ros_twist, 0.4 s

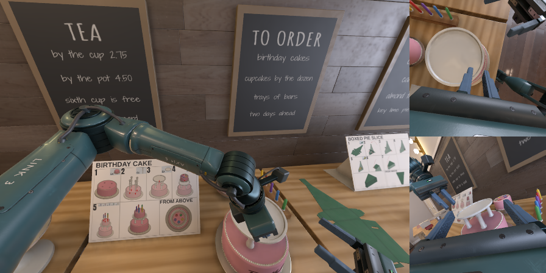R 394 -243 199, 57 80 17, 82 -54 -20, 110. L 368 -80 232, 21 -39 -90, -95 -30 -9, 22. Base. Camera 120 18 575, 90 17 -40, 19 -98 0

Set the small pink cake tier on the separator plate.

right_twist: {linear: {x: 0.000, y: 0.000, z: 0.000}, angular: {x: 0.00, y: 0.00, z: 0.00}}
right_gripper: {position: 0.110}
left_twist: {linear: {x: -0.001, y: 0.001, z: 0.001}, angular: {x: 0.00, y: 0.00, z: 0.00}}
left_gripper: {position: 0.022}
cmd_vel: {linear: {x: 0.059, y: -0.123}, angular: {z: 0.363}}
